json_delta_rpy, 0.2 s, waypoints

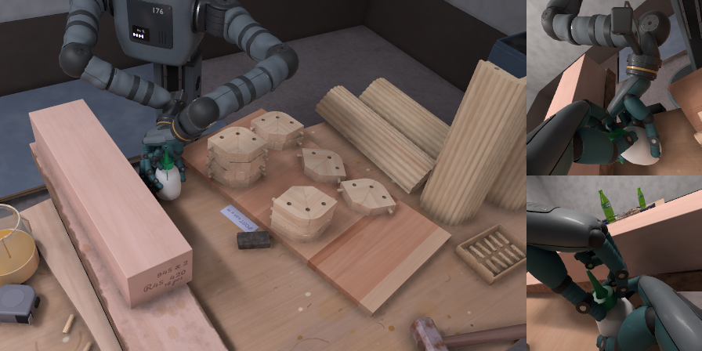R 450 170 49, 59 62 -51, 72 -69 0, 48, tips 17 14 124, 25 75 125, 7 79 125, -10 44 56, -22 41 51. L 450 161 103, 10 -4 -99, 35 94 0, 3, tips 43 -42 121, 21 -69 126, 4 -49 122, -10 -40 66, -21 -39 60. Camera 1313 502 921, -74 -9 -67, -21 97 10

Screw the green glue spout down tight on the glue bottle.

{"right": {"position": {"x": -1.1, "y": 1.1, "z": -4.3}, "rotation": {"roll": 0.3, "pitch": 0.2, "yaw": 0.6}, "grip": 0.35, "thumb": {"thumb_x": -6.4, "thumb_y": 31.3, "thumb_z": -7.9}, "index": {"index_x": -1.6, "index_y": -13.4, "index_z": -2.7}, "middle": {"middle_x": -1.4, "middle_y": -16.0, "middle_z": -5.1}, "ring": {"ring_x": 0.6, "ring_y": -2.1, "ring_z": -0.2}, "little": {"little_x": 0.5, "little_y": -0.4, "little_z": 1.0}}, "left": {"position": {"x": -0.1, "y": -1.1, "z": 0.4}, "rotation": {"roll": 0.0, "pitch": 0.2, "yaw": -0.1}, "grip": 0.01, "thumb": {"thumb_x": -0.8, "thumb_y": -7.4, "thumb_z": -2.8}, "index": {"index_x": -0.1, "index_y": 7.7, "index_z": -1.4}, "middle": {"middle_x": 0.5, "middle_y": 2.8, "middle_z": -3.8}, "ring": {"ring_x": 0.0, "ring_y": -0.1, "ring_z": -0.5}, "little": {"little_x": 0.6, "little_y": 0.0, "little_z": -1.1}}}
